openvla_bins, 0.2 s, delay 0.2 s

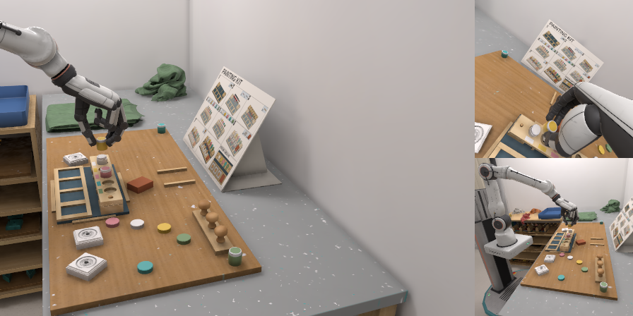R -375 -54 1285, -4 91 41, 93 -11 35, 22, tips 22 41 177, 34 84 178, 9 85 178, -14 61 79, -32 60 72. Base. Camera 1416, 4 -92 -40

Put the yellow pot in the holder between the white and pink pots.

128 138 130 128 128 128 14 128 128 128 128 128 128 128 128 128 128 128 128 128 128 128 128 128 128
